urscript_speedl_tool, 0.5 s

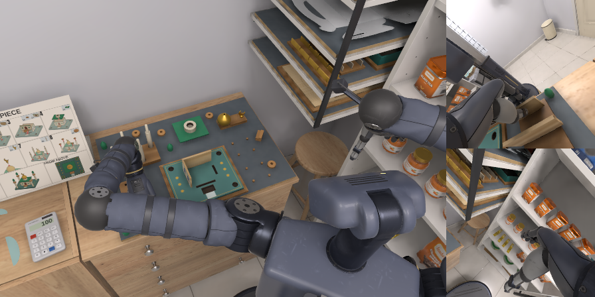R 368 633 512, 0 100 0, 79 0 62, 96, tips 15 -12 123, 21 106 124, 4 106 125, -13 107 122, -28 104 102. L -241 1001 513, 3 100 -8, -39 9 92, 3, tips 15 -36 125, 24 -54 126, 6 -54 126, -10 -40 66, -21 -39 59. Base. Camera 1077, 2 79 61, 100 -2 0

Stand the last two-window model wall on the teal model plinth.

speedl(in_tool([0.000, 0.000, 0.000, 0.00, 0.00, 0.00]), a=5) # right
rq_move(0) # right
set_thumb([0.000, 0.000, 0.000]) # right
set_index([0.000, 0.000, 0.000]) # right
set_middle([0.000, 0.000, 0.000]) # right
set_ring([0.000, 0.000, 0.000]) # right
set_little([0.000, 0.000, 0.000]) # right
speedl(in_tool([-0.005, -0.006, -0.049, -0.01, 0.01, -0.04]), a=5) # left
rq_move(255) # left
set_thumb([0.000, -0.020, -0.006]) # left
set_index([-0.003, 0.006, -0.003]) # left
set_middle([-0.001, 0.009, -0.005]) # left
set_ring([0.000, 0.000, -0.011]) # left
set_little([0.002, -0.001, -0.007]) # left
set_base([0.000, 0.000, 0.000])
